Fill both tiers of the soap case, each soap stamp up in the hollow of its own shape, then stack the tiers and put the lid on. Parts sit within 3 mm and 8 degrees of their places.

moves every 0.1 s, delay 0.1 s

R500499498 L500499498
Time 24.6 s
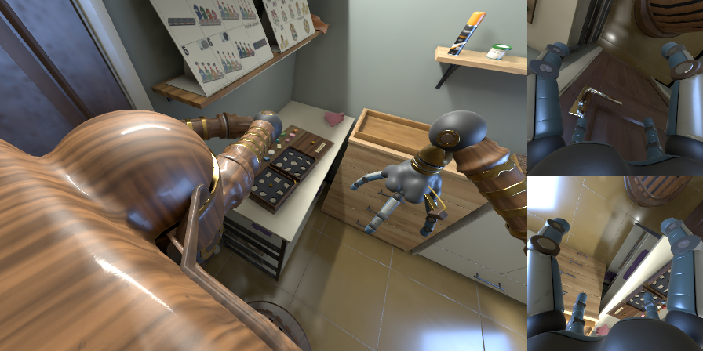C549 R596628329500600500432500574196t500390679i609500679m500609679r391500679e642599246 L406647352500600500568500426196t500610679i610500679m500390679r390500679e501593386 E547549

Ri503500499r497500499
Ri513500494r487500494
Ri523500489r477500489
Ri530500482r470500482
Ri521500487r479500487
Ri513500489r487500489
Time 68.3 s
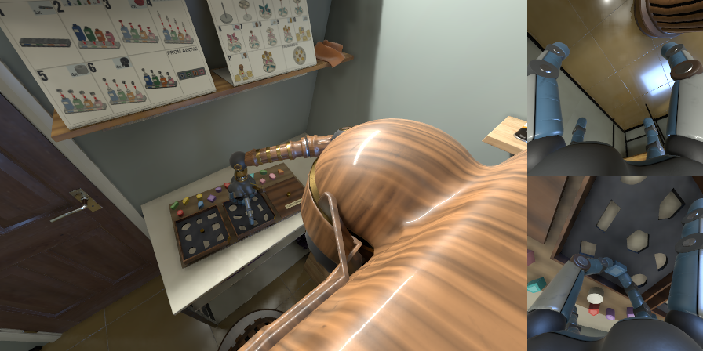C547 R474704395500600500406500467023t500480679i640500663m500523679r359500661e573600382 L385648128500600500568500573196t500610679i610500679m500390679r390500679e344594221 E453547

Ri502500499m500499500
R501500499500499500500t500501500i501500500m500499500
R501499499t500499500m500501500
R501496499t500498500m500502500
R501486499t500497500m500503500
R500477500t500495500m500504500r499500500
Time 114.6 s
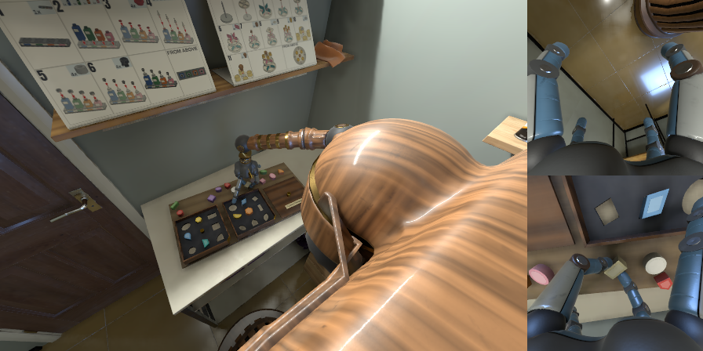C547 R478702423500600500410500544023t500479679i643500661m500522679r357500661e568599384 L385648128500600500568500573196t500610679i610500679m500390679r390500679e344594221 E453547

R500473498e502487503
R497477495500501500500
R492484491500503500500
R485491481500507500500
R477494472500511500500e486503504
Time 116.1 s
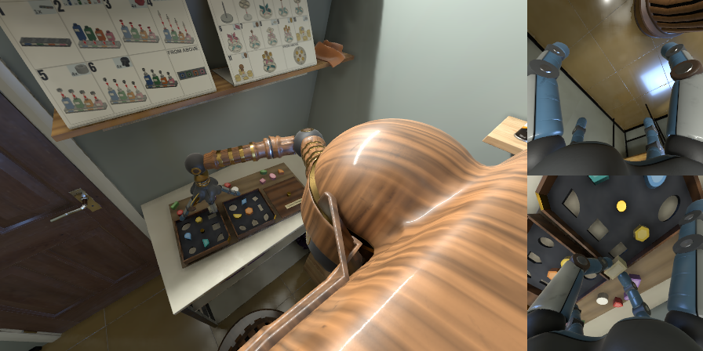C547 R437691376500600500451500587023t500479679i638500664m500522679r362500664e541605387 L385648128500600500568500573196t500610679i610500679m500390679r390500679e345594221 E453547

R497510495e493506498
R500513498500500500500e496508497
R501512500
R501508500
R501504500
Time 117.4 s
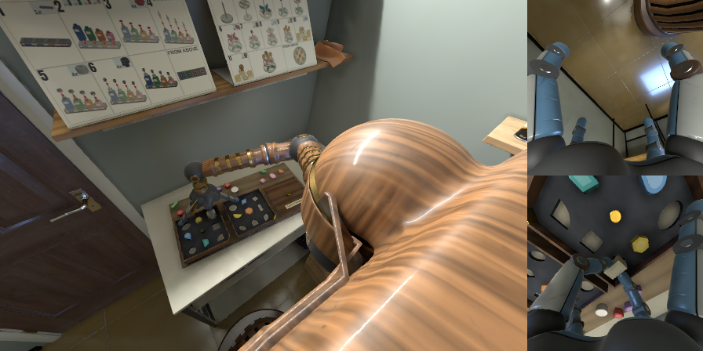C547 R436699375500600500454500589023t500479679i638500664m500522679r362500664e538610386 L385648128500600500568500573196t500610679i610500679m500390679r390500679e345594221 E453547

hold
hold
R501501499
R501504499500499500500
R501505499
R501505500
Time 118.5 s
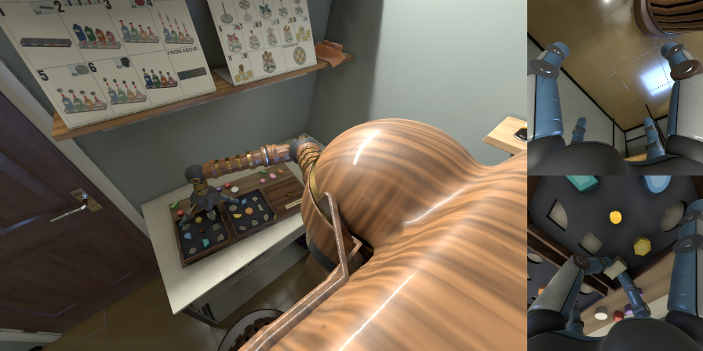C547 R436701375500600500454500589022t500479679i638500664m500521679r362500664e538612385 L385648128500600500568500573196t500610679i610500679m500390679r390500679e344594221 E453547

R501500500m500501500
R501496500t500499499i499500501m500503500r501500501
R501486500t500498499m500504500
R501478501500501500500t500497500m500504500
R500481505500506500500t500492500i504500497m500509500r496500497e499491504
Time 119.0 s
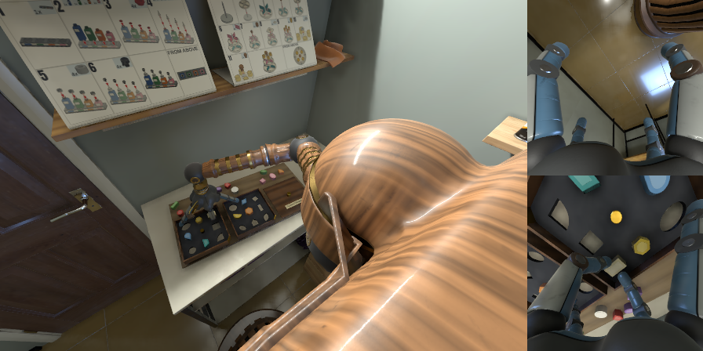C547 R436697375500600500453500588027t500476679i638500664m500523678r362500664e538609386 L385648128500600500568500573196t500610679i610500679m500390679r390500679e345594221 E453547

R498489512500513500500t500489500i506500495m500511501r494500495e497496502
R495495528500526500500t500492500i506500495r494500495e495503499
R492498541500539500500i505500496r495500496e492510496
R491499546500544500500r497500497e489510496
R492501544500543500500i502500498e487508497
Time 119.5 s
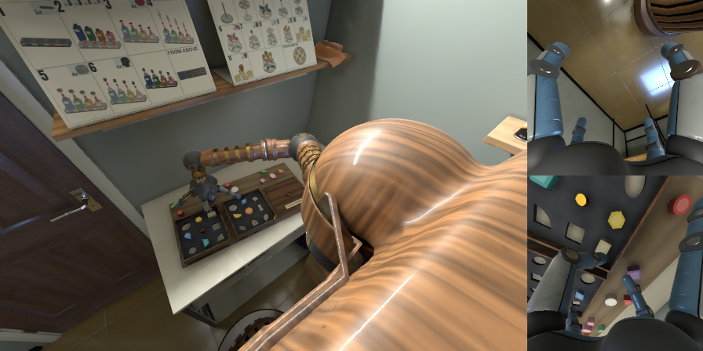C547 R433693389501600500500500600049t500465679i644500659m500534679r356500659e535611385 L385648128500600500568500573196t500610679i610500679m500390679r390500679e345594221 E453547

R495507532501531501500r497500497e489508497
R498512517501518501500i503500497r496500496e492508496
R499510507
R500506501502501500500
Rr497500497
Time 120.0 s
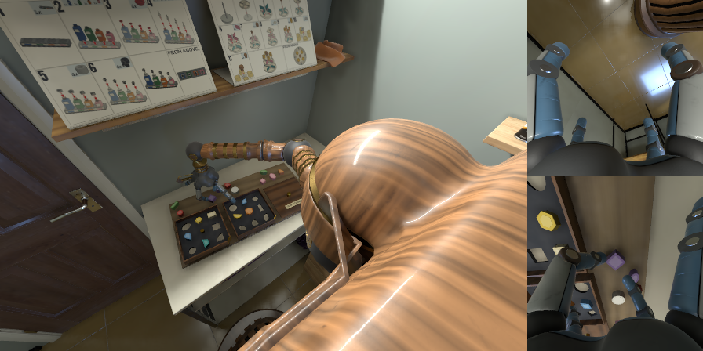C547 R430697402500600499540501591050t500465679i644500660m500534679r357500660e533614384 L385648128500600500568500573196t500610679i610500679m500390679r390500679e345594221 E453547

R501500499
R501499500500500501500
Rr497500497
R501501499t500503500i502500498m500496500r496500496
R501510499t500505500m500494500r496500496
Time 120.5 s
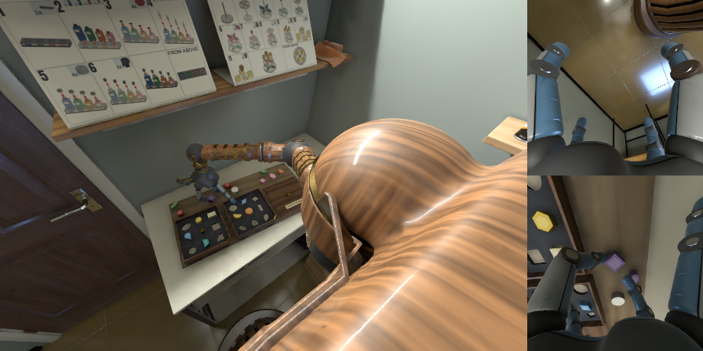C547 R430698402500600500541500591050t500465679i644500660m500534679r358500661e533615384 L385648128500600500568500573196t500610679i610500679m500390679r390500679e345594221 E453547

R501518500t500505500m500494500
R501515500t500505500i503500497m500494500
R501509500t500505500m500494500
R501504499t500505500m500494500
Rt500505500m500493499
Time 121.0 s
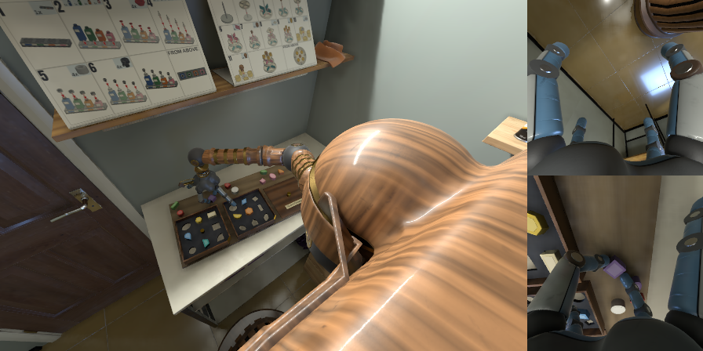C547 R430705402500600500541500591034t500473679i642500661m500526680r359500662e532618382 L385648128500600500568500573196t500610679i610500679m500390679r390500679e345594221 E453547

Rt500501499m500497498
Ri503500497r496500497
Ri502500498r497500497
Rm500498499r498500498
hold
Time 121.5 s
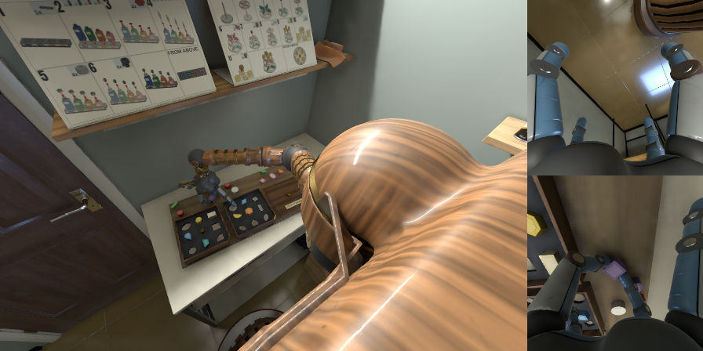C547 R430705402500600500540500591031t500474679i641500662m500524679r357500660e532618382 L385648128500600500568500573196t500610679i610500679m500390679r390500679e345594221 E453547

Ri503500497r502500501
R501498500
R501492500
R501484499e498491505
R501477499e499487507
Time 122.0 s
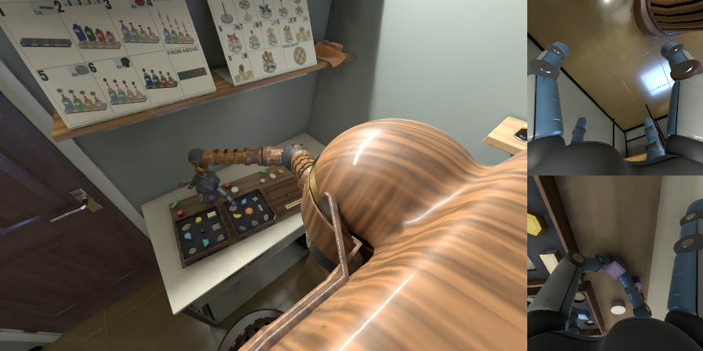C547 R430704402500600500540500591031t500474679i639500664m500524679r359500661e532618382 L385648128500600500568500573196t500610679i610500679m500390679r390500679e345594221 E453547

R501472499
R502476496500498500500
R504483491500494500500
R507490481500488500500
R511494470500482499500
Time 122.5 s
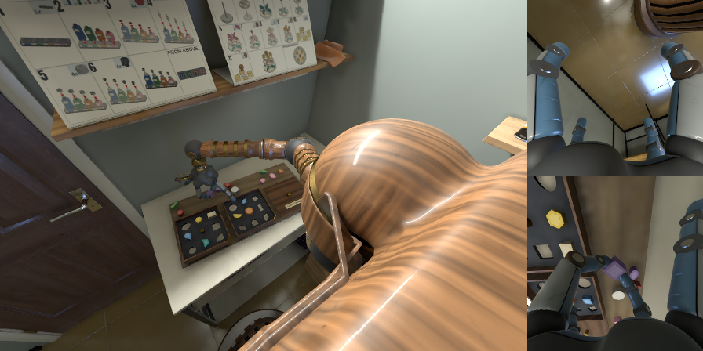C547 R431692399499600500536500593031t500474679i639500664m500524679r359500661e535612385 L385648128500600500568500573196t500610679i610500679m500390679r390500679e345594221 E453547

R513498460499475499500e510496501
R515499453499470500500e511494502
R516499450500469500500e510494502
R516500451499470499500
R514501457499473499500
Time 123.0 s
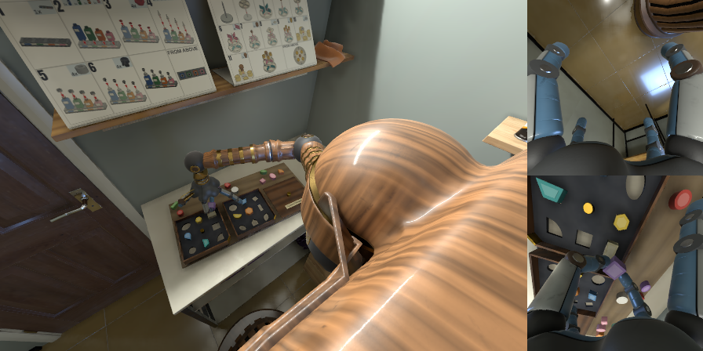C547 R438690374499600501482499598031t500474679i639500664m500524679r359500661e543610386 L385648128500600500568500573196t500610679i610500679m500390679r390500679e344594221 E453547

R511503466499478500500
R507506477499486500500
R505509487499493499500
R503512495499497499500e496503499
R501513498e497503499
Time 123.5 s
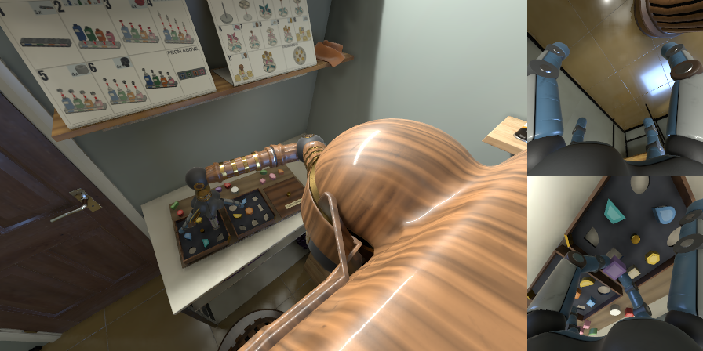C547 R443693361500600501454499589031t500474679i639500664m500524679r359500661e543610385 L385648128500600500568500573196t500610679i610500679m500390679r390500679e344594221 E453547

R501511499
R501508500
R501505500
hold
R501500500
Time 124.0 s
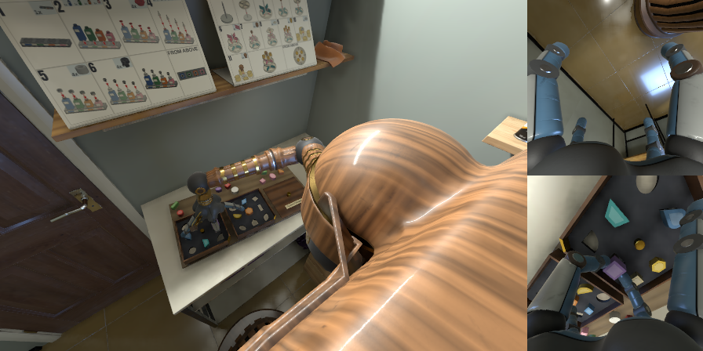C547 R443699361500600500453500588031t500474679i639500664m500524679r359500661e543612384 L385648128500600500568500573196t500610679i610500679m500390679r390500679e345594221 E453547

hold
hold
R501502499
R502504499
R502505500
R501504500
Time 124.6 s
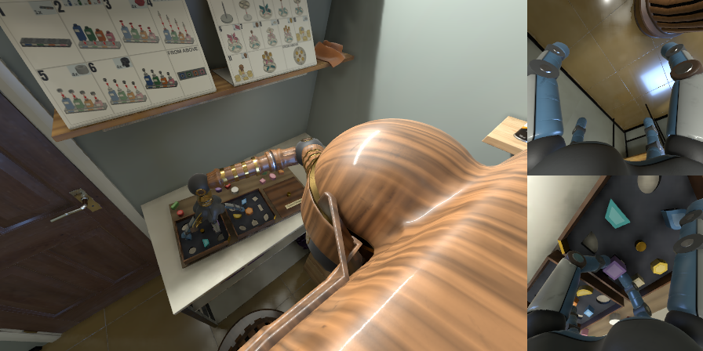C547 R443701361500600500453500588031t500474679i639500664m500524679r359500661e543613384 L385648128500600500568500573196t500610679i610500679m500390679r390500679e345594221 E453547

R501504499
R501504499
hold
R500500500
hold
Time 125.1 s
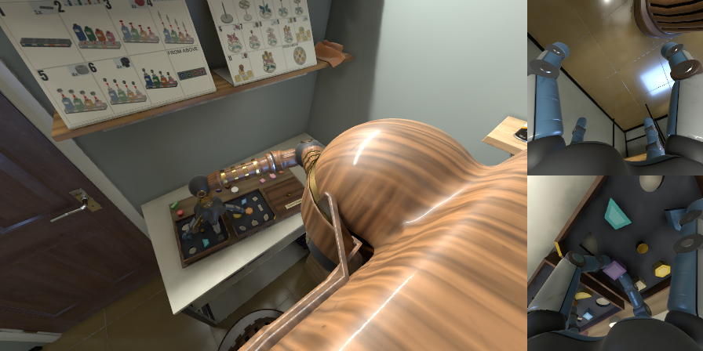C547 R443703361500600500453500589031t500474679i639500664m500524679r359500661e543614384 L385648128500600500568500573196t500610679i610500679m500390679r390500679e345594221 E453547

hold
R501500499i504500497m500499500
R501500499500499500500t500501500i501500499
R502499500t500499500i500500501m500501500
R501496500t500498500m500501500
R501486499t500498500i501500499m500502500
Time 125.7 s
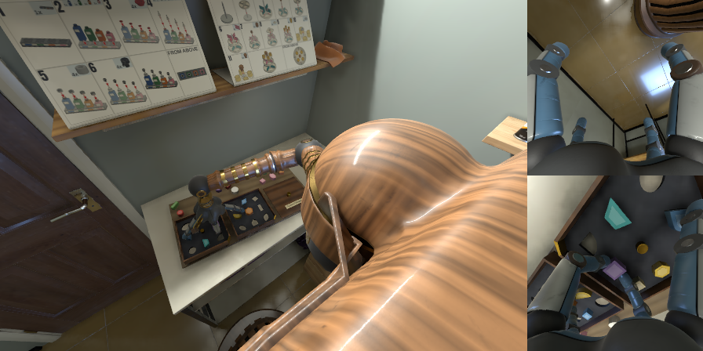C547 R443703361500600500453500588032t500474679i638500665m500525679r359500661e543614384 L385648128500600500568500573196t500610679i610500679m500390679r390500679e345594221 E453547

R501478500t500497500m500503500e500489505
R501481504t500496500i504500496m500506500r498500498e500489505
R500487510500501500500t500497500i506500495r497500498e500492504
R498492521500502500500t500499500i506500495r497500498e500494503
R497495532500503500500r497500498e500493503
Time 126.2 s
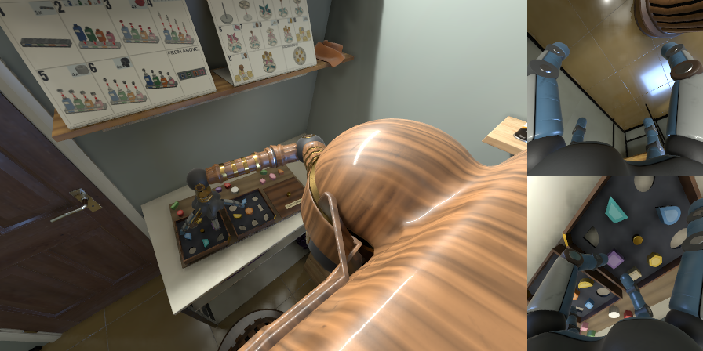C547 R442694364500600500454500589042t500469679i643500660m500530679r356500659e543609386 L385648128500600500568500573196t500610679i610500679m500390679r390500679e344594221 E453547

R497498543500505500500i502500498e500493503
R496499550500505500500e498493503
R496499553500505500500e495494503
R495499554500506501500e492494503
R495499553501505501500e489494503
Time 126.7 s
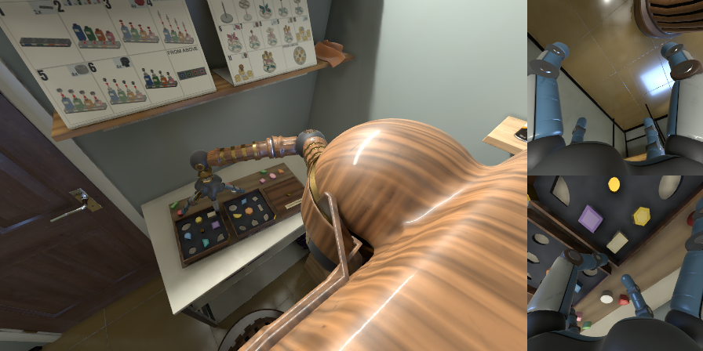C547 R440693387501600499461501592043t500469679i645500658m500531679r354500657e543606387 L385647128500600500568500573196t500610679i610500679m500390679r390500679e344594221 E453547

R496499552502505500500e486494503
R497501545501505500500e486497502
R497503536501503501500e487499501
R498507523501502501500
R500509512
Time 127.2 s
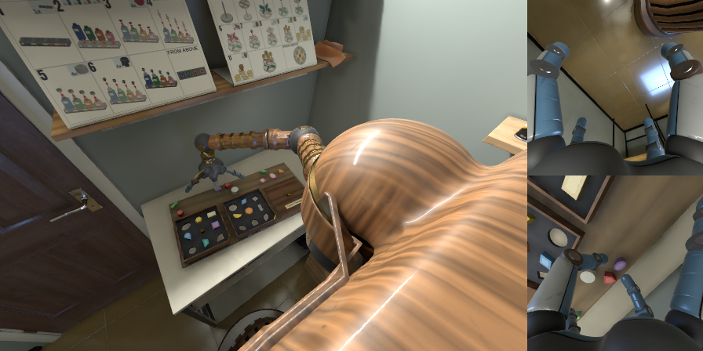C547 R437694415500600499469501595043t500469679i646500658m500531679r354500657e536603388 L385647128500600500568500573196t500610679i610500679m500390679r390500679e345594221 E453547

R500508504
R501505500
R501502498501500500500
hold
hold
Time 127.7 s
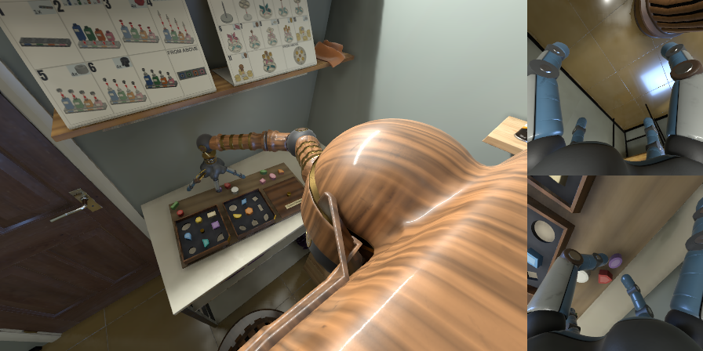C547 R437698417500600500470500595043t500469679i646500658m500531679r354500657e535605388 L385648128500600500568500573196t500610679i610500679m500390679r390500679e345594221 E453547

hold
R501509500t500506500m500494500
R501518500
R500517499t500506500m500494500
R501510499t500506500m500494500
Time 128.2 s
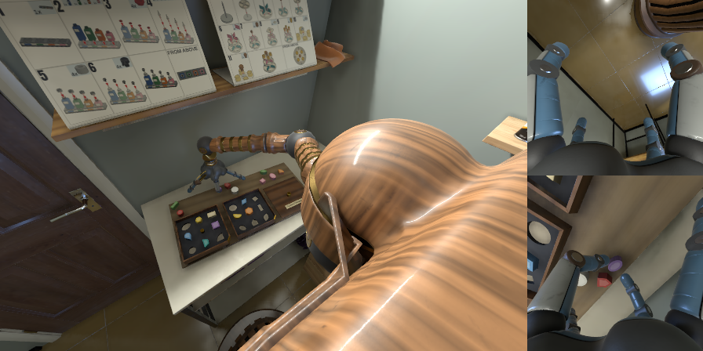C547 R437702417500600500470500595035t500473679i646500658m500528679r354500657e534607387 L385648128500600500568500573196t500610679i610500679m500390679r390500679e344594221 E453547

Rt500506500m500494500
Rt500506499m500493499
R501499500t500506499m500493499
Rt500501499m500497498
Ri498500502r502500502
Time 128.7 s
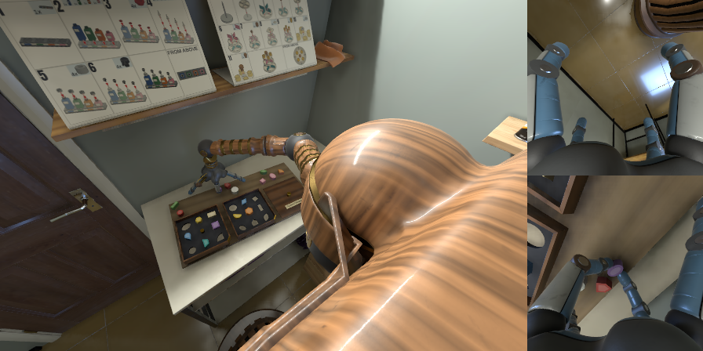C547 R437705417500600500470500595020t500481679i646500658m500520680r354500657e534609386 L385648128500600500568500573196t500610679i610500679m500390679r390500679e344594221 E453547

Rt500501499i497500502r503500503
Ri497500503m500498499r504500503
Rr501500501
R501498499m500499500r501500500
R501492499i500500499r501500501
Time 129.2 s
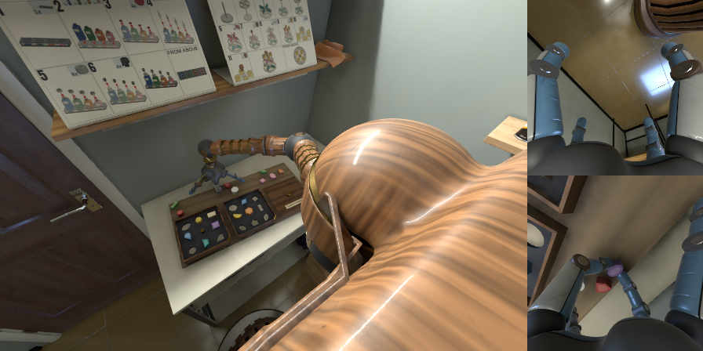C547 R437705417500600500470500595020t500480679i643500660m500520679r357500660e534609386 L385648128500600500568500573196t500610679i610500679m500390679r390500679e345594221 E453547

R501484499e499490504
R501476499i501500499m500498499e500486505
R501472499e501487505
R504477495500502500500e504492503
R507484490500504500500r499500499e507496501
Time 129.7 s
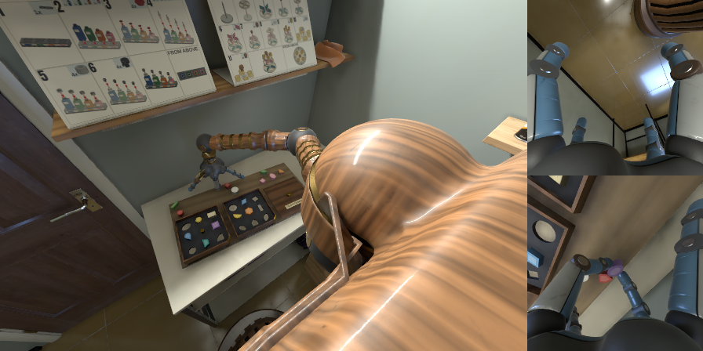C547 R437696417500600500470500595021t500481679i640500663m500521679r358500661e536604388 L385648128500600500568500573196t500610679i610500679m500390679r390500679e345594221 E453547

R514490478499507500500e515500499
R522494467499510500500e525503497
R530497456500514500500r501500501e533509493
R535499447500517500500e537514489
R537500444499518500500e537517486
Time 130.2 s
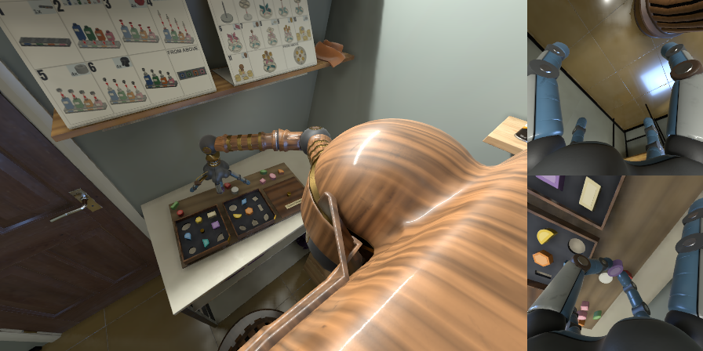C547 R447690402500600501487499599021t500481679i641500662m500521679r357500661e550604387 L385648128500600500568500573196t500610679i610500679m500390679r390500679e345594221 E453547

R537500444499518499500r499500499e535517484
R537500444499518499500e533517482
R536501445499517499500e531518480
R531503452499515499500r501500500e526518481
R525504462499512499500e519515484
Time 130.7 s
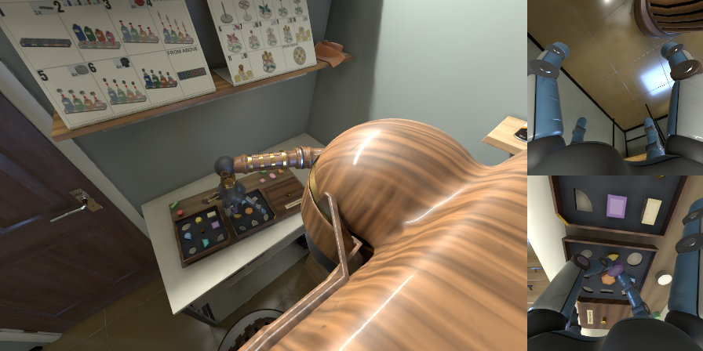C547 R466690371499600501522499598021t500481679i641500662m500521679r357500660e571614377 L385648128500600500568500573196t500610679i610500679m500390679r390500679e344594221 E453547

R517508475498508499500e511511489
R510512486498504499500
R504514494
R501514498
R501511499500500500500
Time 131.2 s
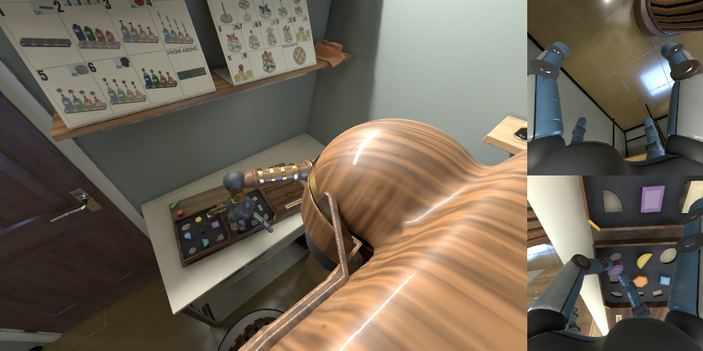C547 R474695359500600500535500594021t500481679i641500662m500521679r359500661e578620370 L385647128500600500568500573196t500610679i610500679m500390679r390500679e344594222 E453547

R501508499
R501505499
R501502499
hold
hold
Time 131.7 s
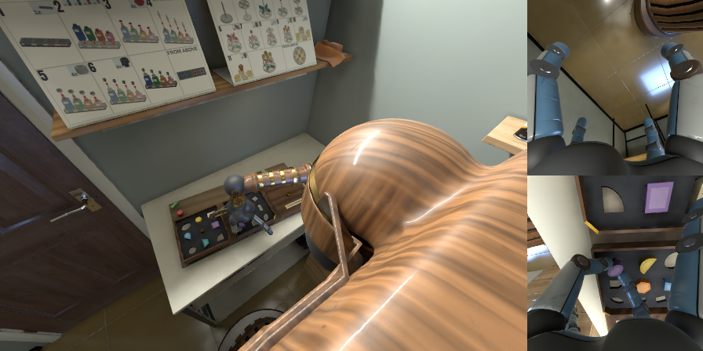C547 R474700359500600500535500594021t500481679i641500662m500521679r359500661e578622369 L385648128500600500568500573196t500610679i610500679m500390679r390500679e344594222 E453547

R501502500
R501504500500501500500
R501505500
R501505500
R501504499
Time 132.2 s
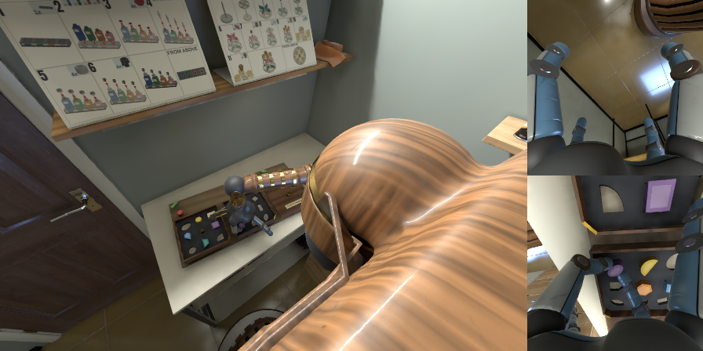C547 R474702359500600500536500593021t500481679i641500662m500521679r359500661e578623368 L385648128500600500568500573196t500610679i610500679m500390679r390500679e344594222 E453547

R500504499
hold
hold
hold
Ri502500499m500499500
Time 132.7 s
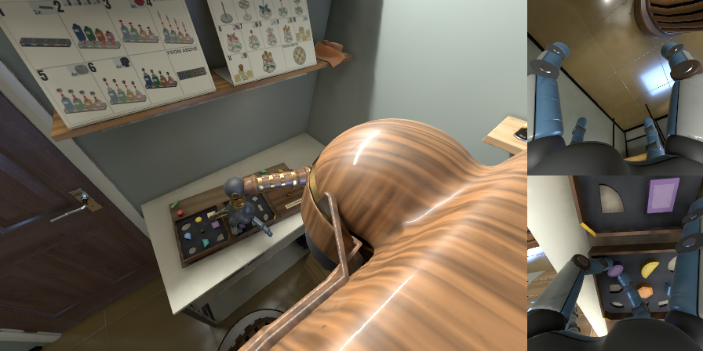C547 R474703359500600500536500593021t500481679i641500662m500521679r359500661e578623368 L385648128500600500568500573196t500610679i610500679m500390679r390500679e344594222 E453547

R501500499500499500500t500501500i501500500m500499500
R501499499t500499500m500501500
R501496500t500498500m500502500
R501486500t500497500i499500501m500503500e499493505
R501478500t500496500m500504500e499489507
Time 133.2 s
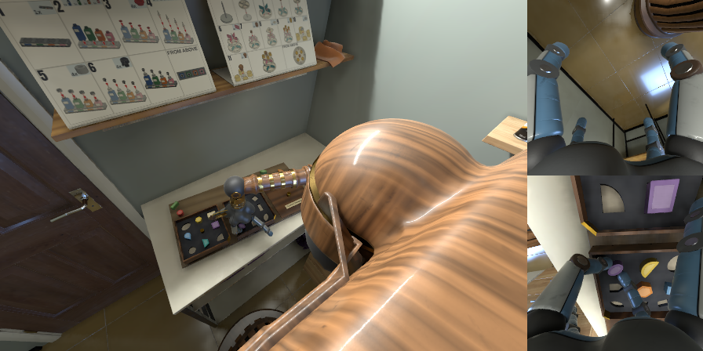C547 R474702359500600500535500594024t500479679i641500662m500522680r359500661e578623368 L385648128500600500568500573196t500610679i610500679m500390679r390500679e344594222 E453547

R500479504t500491500i503500498m500508500r497500498
R498485509500502500500t500487500i504500496m500512500r496500497
R495491520500504500500t500487500i504500496m500513500
R492495531500506500500i504500496
R489497543500509500500r499500499e488496509
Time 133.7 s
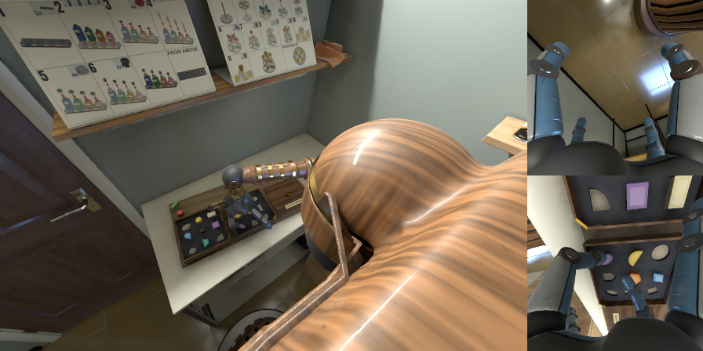C547 R472694366500600500539500592053t500463679i641500662m500536679r355500658e577619371 L385648128500600500568500573196t500610679i610500679m500390679r390500679e344594222 E453547

R488499551500510500500i503500497e485495510
R487499554501510500500e483495510
R487499553501511501500i503500497e481496510
R487499553501511501500i503500497e479496510
R487500552501510500500i503500497e477495511
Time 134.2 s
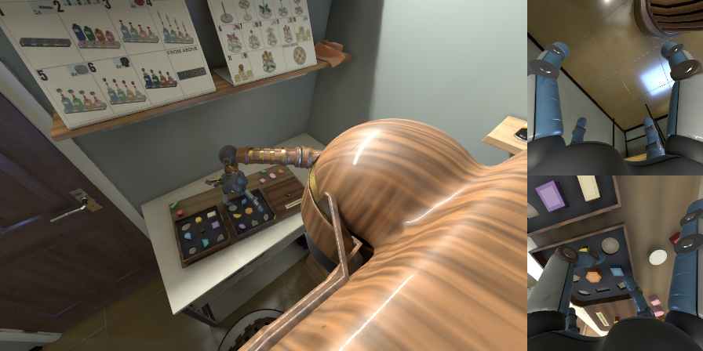C547 R465693395500600499556501583058t500462679i639500664m500539679r355500658e569616376 L385647128500600500568500573196t500610679i610500679m500390679r390500679e344594221 E453547

R489501545501509500500e478496509
R491503536502507501500i505500496e482498506
R494507523502504501500
R497510512502502501500i506500495
R500508504i505500496
